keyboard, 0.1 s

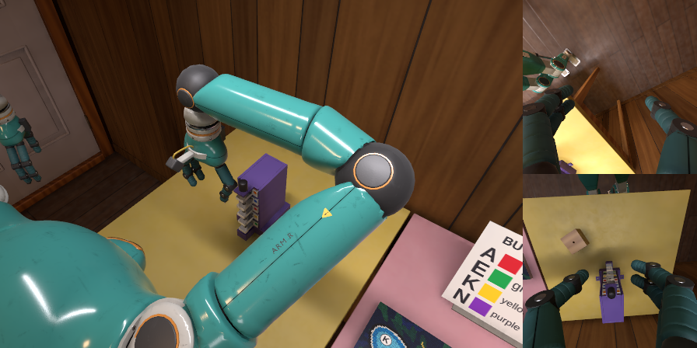R -106 543 488, -4 100 2, -78 -4 62, 60, tips 0 -39 145, 12 38 146, -12 38 146. L -607 663 682, 5 100 1, -31 1 95, 102, tips 0 60 146, 12 -59 147, -12 -59 147. Base. Camera 832, 0 72 69, 100 0 0

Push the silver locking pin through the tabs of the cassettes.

esc
